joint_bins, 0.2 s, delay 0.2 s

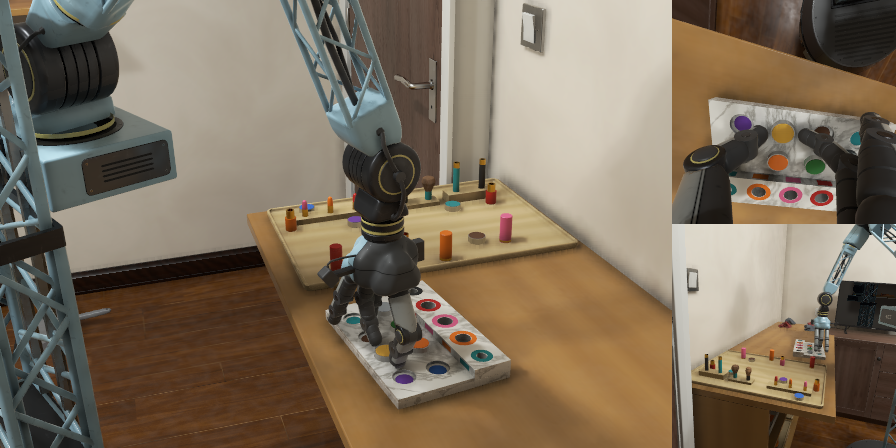R joints 82 47 23 124 -55 19 -91, 307 -456 42, 1 0 -100, 20 98 0, 40, tips 0 -34 175, 30 106 172, 0 30 178, -30 96 176. Torso joints 610. Camera -374 -1220 690, 56 72 -41, 78 -63 -4

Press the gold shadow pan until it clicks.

139 129 141 129 138 137 117 67 128 128 128 128 135 123 128 128 128 128 140 121 128
